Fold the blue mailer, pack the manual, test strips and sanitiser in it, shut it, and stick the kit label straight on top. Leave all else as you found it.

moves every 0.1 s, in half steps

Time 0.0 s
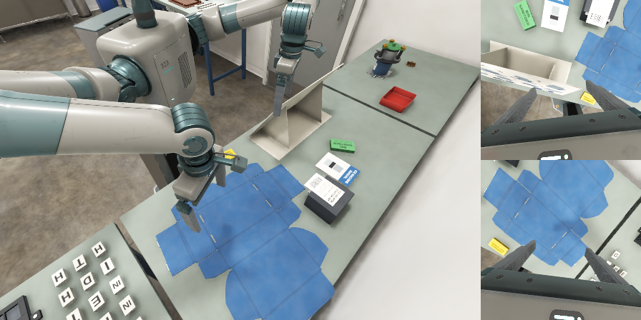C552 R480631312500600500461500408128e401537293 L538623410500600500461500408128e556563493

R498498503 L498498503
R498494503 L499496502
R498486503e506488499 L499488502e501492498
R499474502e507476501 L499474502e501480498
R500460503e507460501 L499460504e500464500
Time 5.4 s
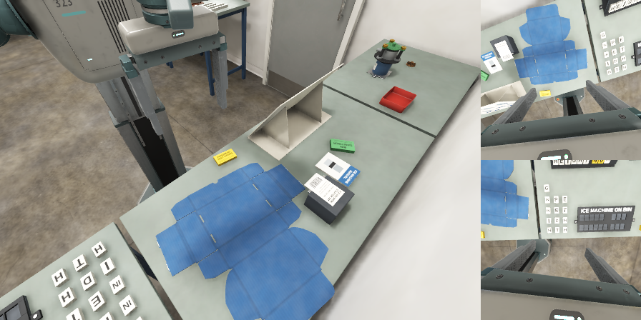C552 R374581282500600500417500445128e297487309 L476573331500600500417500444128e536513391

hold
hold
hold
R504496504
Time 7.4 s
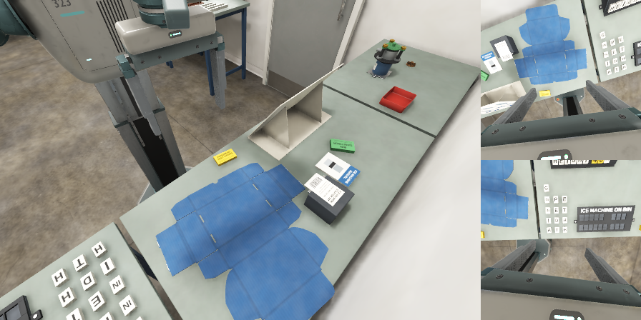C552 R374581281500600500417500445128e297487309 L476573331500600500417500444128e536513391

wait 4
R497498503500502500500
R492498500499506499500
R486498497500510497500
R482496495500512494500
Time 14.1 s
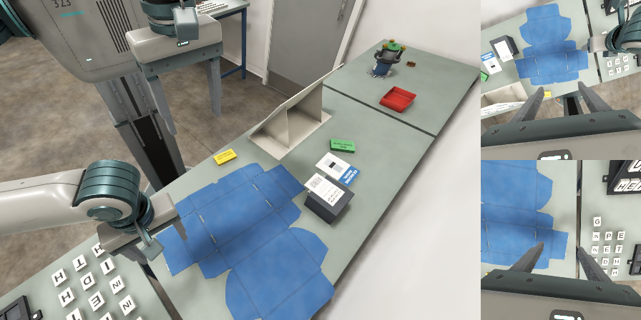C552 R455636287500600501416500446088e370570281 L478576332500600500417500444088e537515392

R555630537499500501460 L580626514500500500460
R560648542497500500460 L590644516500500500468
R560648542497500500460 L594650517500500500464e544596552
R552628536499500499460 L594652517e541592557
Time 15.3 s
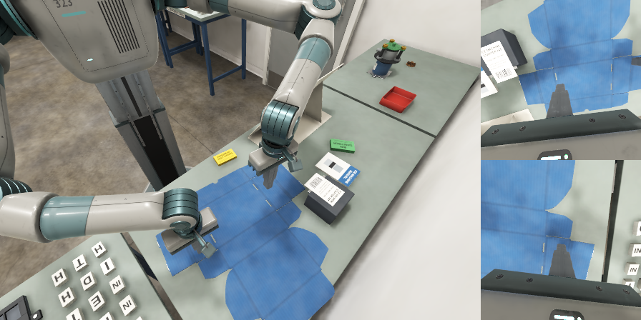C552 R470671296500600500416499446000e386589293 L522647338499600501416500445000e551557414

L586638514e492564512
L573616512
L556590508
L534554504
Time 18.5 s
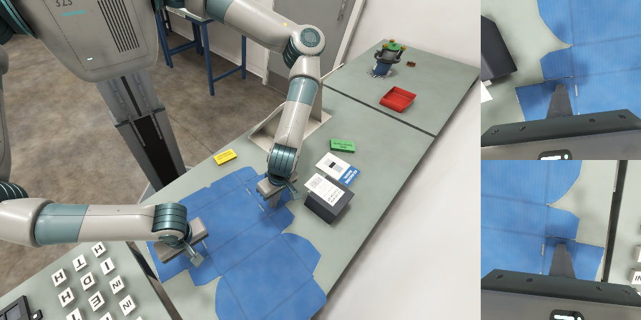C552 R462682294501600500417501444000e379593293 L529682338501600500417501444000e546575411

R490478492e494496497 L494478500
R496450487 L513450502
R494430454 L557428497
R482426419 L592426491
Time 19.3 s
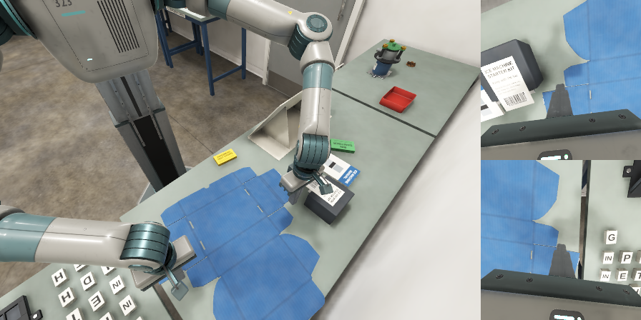C552 R458670277500600501417500444000e375585288 L546669336500600500417500445000e549568414

hold
hold
hold
hold
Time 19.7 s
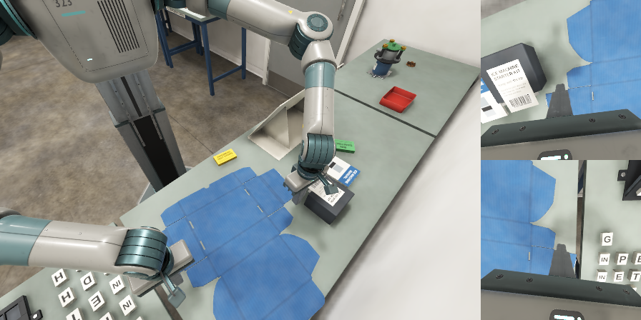C552 R458669275500600500417500444000e375584287 L548669336500600500417500445000e549567414

R499538501 L494538497
R499574501 L493574495
R498586504 L490584498
R500566503 L493566498
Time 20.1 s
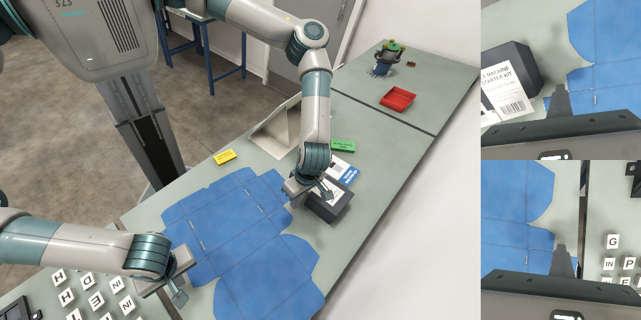C552 R458678275500600501417500444000e376588290 L547678335500600500417500444000e547572412

R500540503 L494538500
R500522503 L496524501
R500512503
hold
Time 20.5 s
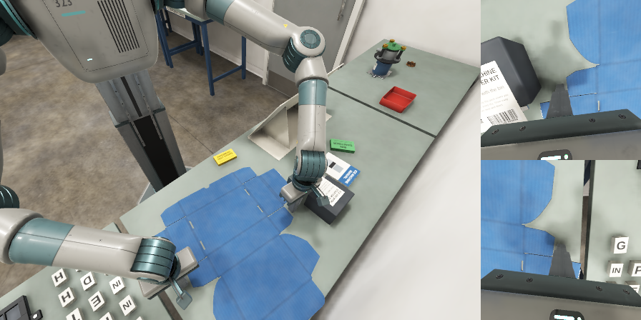C552 R458683276500600500417500444000e378591291 L547683335500600500417500444000e546575411

hold
R499504501
hold
hold
R505502506 L490502495
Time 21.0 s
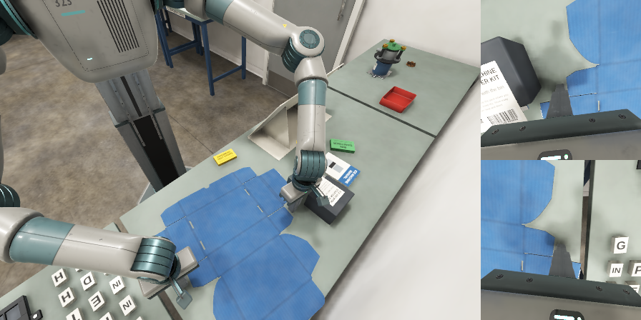C552 R458683276500600500417500444000e378591291 L547683335500600500417500445000e545576410

R511500509 L485500492
R514500512 L482500489
R514500512 L482498489
R508494509 L486494494
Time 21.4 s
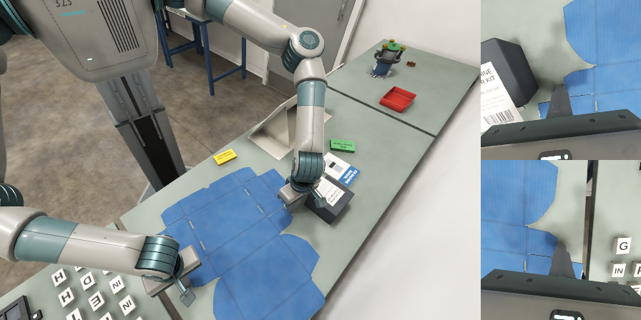C552 R460683276500600500417500444000e379591292 L545683334500600500417500444000e545576409

R504488507 L489486497
R504476507 L489474497
R508464509 L486462494
R514452512 L481452491e505476490
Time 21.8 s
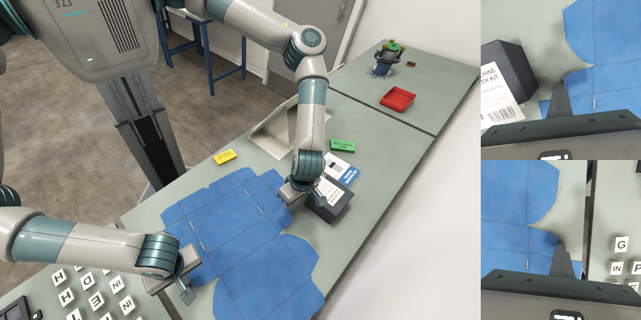C552 R460680277499600500417499444000e379590291 L545680333501600501417501444000e546574410

R515450513 L481452491e505474490
R501472504 L494474500
R485506492 L511504509
R478536488 L518536514
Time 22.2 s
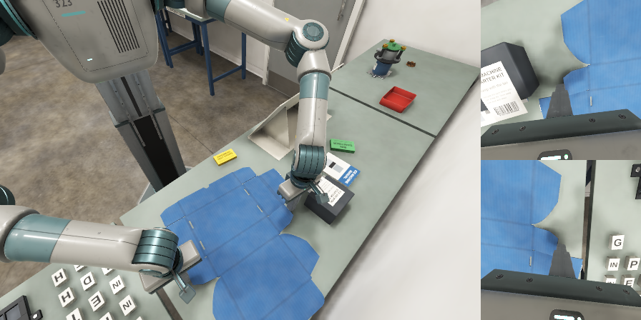C552 R460677277500600500417500444000e379588290 L545677333500600500417500445000e547571410

R482548489 L514548512
R496538501 L499538501
R508520509 L486520494
R512498510 L483498491
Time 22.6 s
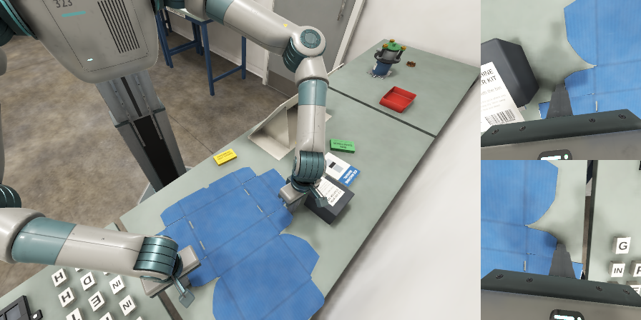C552 R460683277500600500417500444000e378591291 L545683333500600500417500444000e545575410

R509484510 L483484494
R509470510 L485468492
R516458515 L479456489
R527444521 L470444482
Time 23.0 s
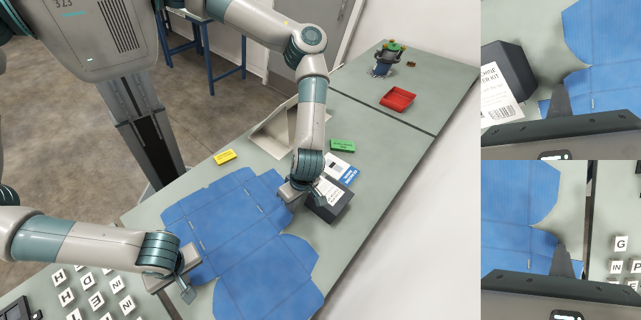C552 R461678277499600500417499444000e379589291 L544678333501600501417501444000e546573409

R541436530 L456436472
R557436542 L438438462
R573446553502500496500 L422446450
R584468559505500490500e558502523 L412468442494500508500
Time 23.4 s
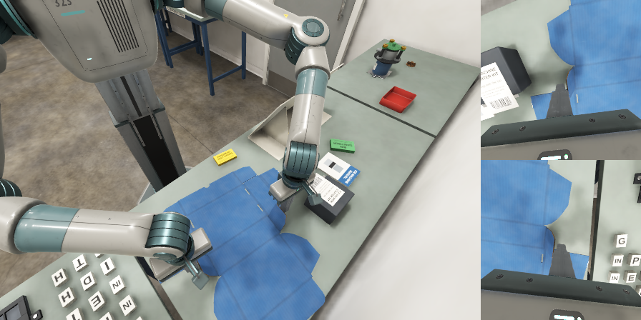C552 R469669284500600500417500444000e385584290 L535669327501600500417501445000e546568406

R585490558511500485500e547518528 L415490442489500515500
R578510553515500478500 L422508447483500523500
R568530551518500473500 L424530455482500527500
R556552544518500470500 L435550464480500529500
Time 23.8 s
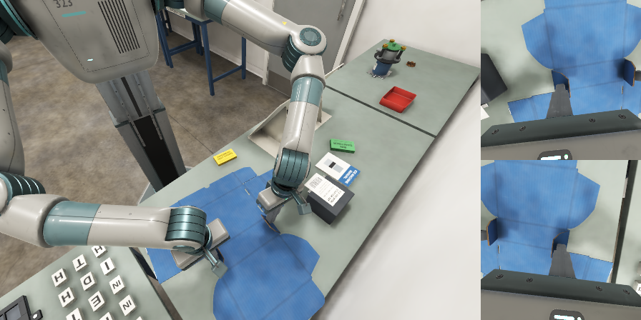C552 R482671292511599508418514445000e391588295 L523671319489599493418487445000e543571403

R542564532517500471500 L450564472482500527500
R526560520 L468560480
R515548513506500489500 L482548489492500510500
R507526507 L490528495
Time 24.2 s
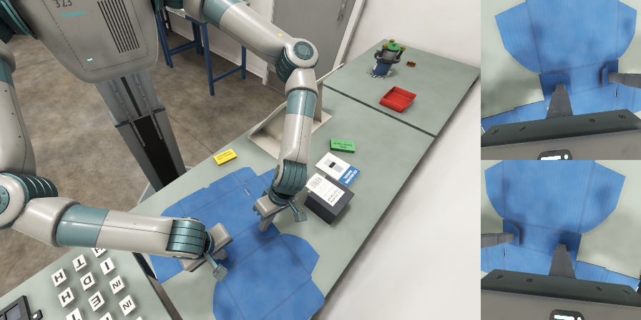C552 R487679295521597514420525446000e390595298 L518679316479597486419475446000e540580403

R500508503 L497508500
R487474495 L508474509
R471442486 L523442519
R441412470492500510500 L546412542508500490500
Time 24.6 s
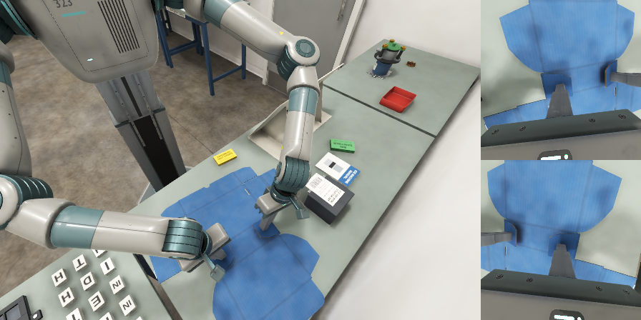C552 R485676293522597514420526446000e388595297 L520676317479597486420474446000e541579404

R412400466488500519500 L561398567512500481500
R385414480482500527500 L558414599518500473500e543420542
R365438501480500532500 L548438624521500470500
R354470527483500529500 L530470643520500474500
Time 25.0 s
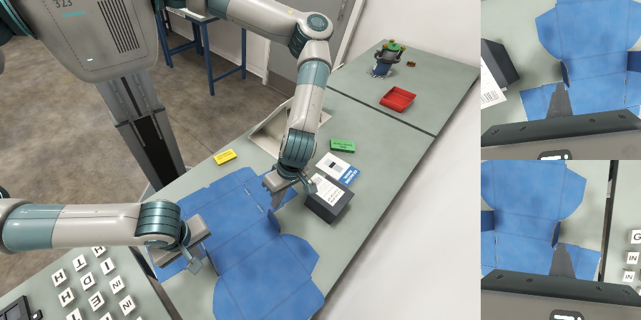C552 R468663291508600504417509444000e379586289 L529663332493600494417491445000e549567413

R351492544488500522500 L513492651515500481500
R356514561494500514500 L494514654510500488500
R363528576e401528498 L477528650
R378542592 L459542645
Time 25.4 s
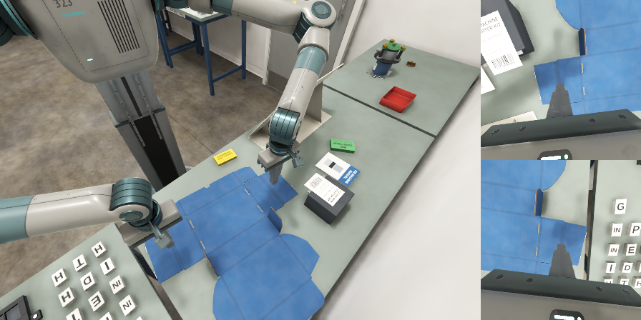C552 R448665298501600500417501444000e364586286 L529665353500600499417500445000e554564428

R389552601 L446550636
R400558607 L437556630
R410558603 L436558620
R436542578 L452542587
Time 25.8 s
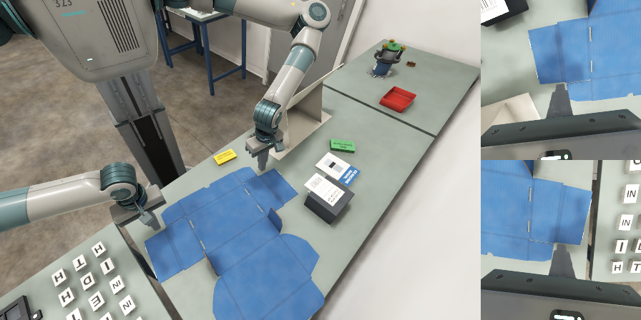C552 R432673315501600500417501444000e351593289 L521673374500600500417500445000e555568442

hold
R486508518 L488506516
hold
hold
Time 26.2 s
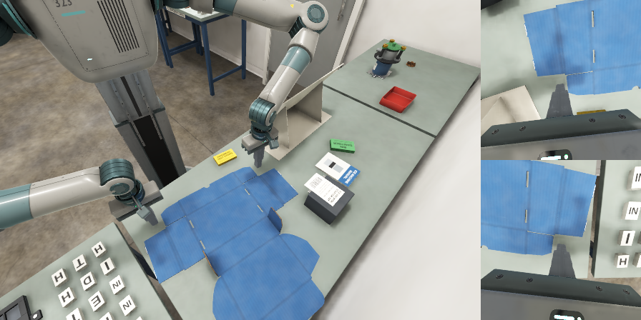C552 R427676320501600500417501444000e348596290 L517676380500600500417500445000e555570446

hold
R501524507 L494524500e498508486
R505546512 L492544500
R511548515 L487546495500502500500
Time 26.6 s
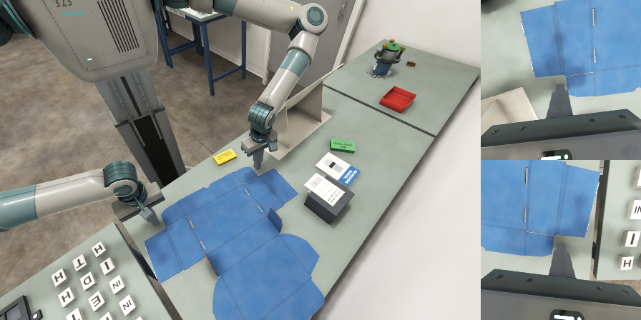C552 R428681321500600500417500444000e349597291 L517681380500600500417500445000e555571444

R515530513 L485528492
R512510510 L483510491
R508500509
R507494507 L492494497
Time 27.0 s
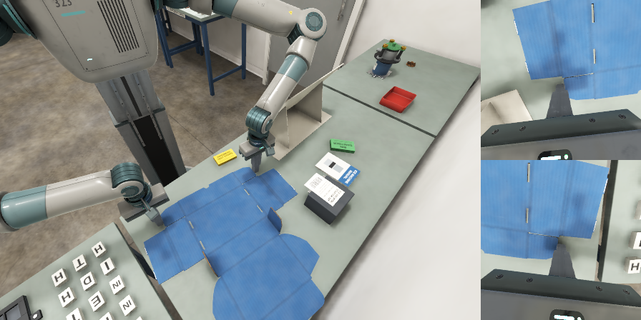C552 R430683322500600500417500444000e351600293 L515683379500600500416500445000e554573441

R505488506 L493486498
R507476507 L492476497
R510464508 L489464494
R514452512 L483454491
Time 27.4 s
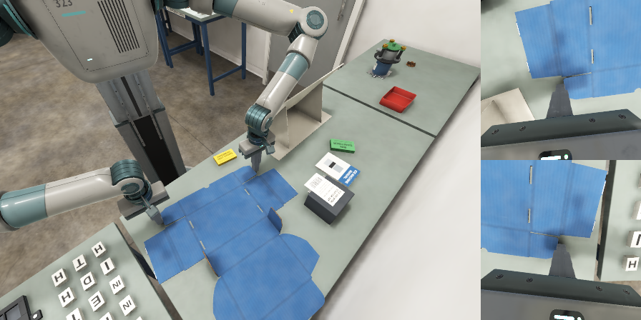C552 R430680323499600500417499444000e352599292 L515680378501600501416501445000e554572442

R514452512 L481452491
R500474503 L494474500
R485506492 L512506510
R478536488 L518536514
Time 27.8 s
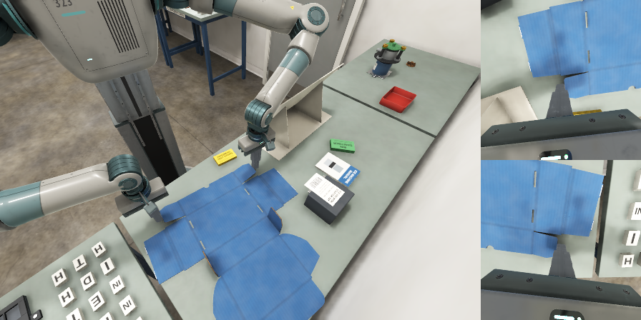C552 R430677322500600500417500444000e353597291 L515677379500600501416500445000e555570442

R482550492 L514548512
R496540501 L499538501
R508522509 L486522494
R514500509 L483500491
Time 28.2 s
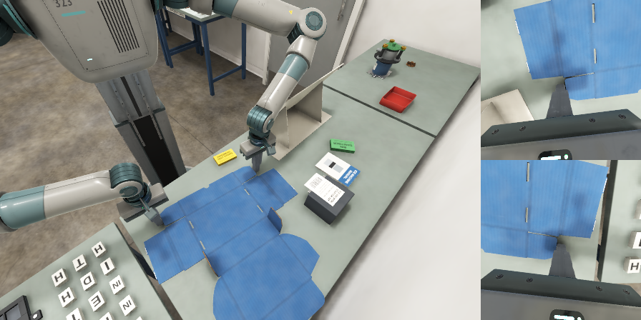C552 R430683322500600501417501444000e351599292 L515683379500600500416500445000e554573443

R512484508 L485484492
R511470509 L485468492
R516456512 L479456489
R527444521 L470444482
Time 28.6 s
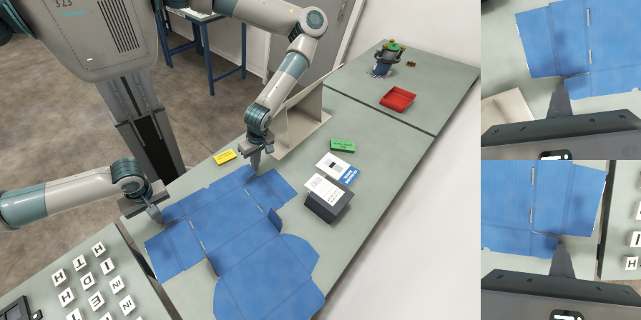C552 R431678323499600500417499444000e353598292 L514678378501600501417501445000e554572441

R540438529 L456438472
R559438541 L438438462e498484448
R574446552 L423446451497502503500
R585466558505500490500 L412468445492502510500
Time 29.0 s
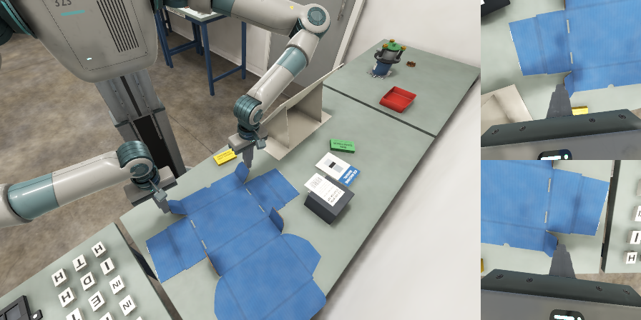C552 R439669329500600500417500444000e362596291 L505669372501600500416501445000e554569435

R584488556509500486500 L415490445489500515500
R577508552514502477500 L420510451485500522500
R568530551518500473500 L424530455482500527500
R555552542518500470500 L438552465480500529500
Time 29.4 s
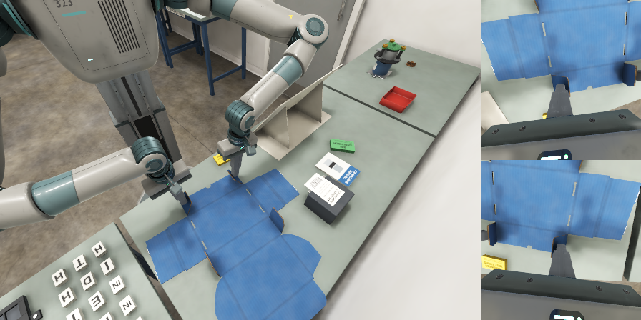C552 R452671337511599507418513445000e369600294 L493671364489599493417487446000e552574430

R542566532518500473500e465556532 L450564472482500527500
R526562520514500479500 L468560480488500519500
R515548511 L481546488
R507528505 L489528494
